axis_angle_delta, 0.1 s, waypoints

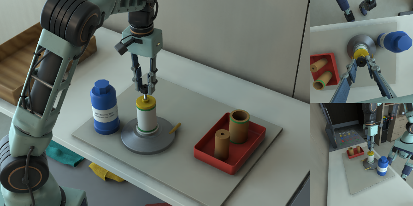R 462 -153 213, -1 1 -100, 21 98 0, 29. Base. Camera -664 -538 1116, 74 23 -63, 27 -96 -4

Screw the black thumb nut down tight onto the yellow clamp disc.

position: 0.1 0.0 -0.7; rotation: 0.04 0.25 -0.97 0.8; gripper: 0.0
base: 0.0 0.0 0.0
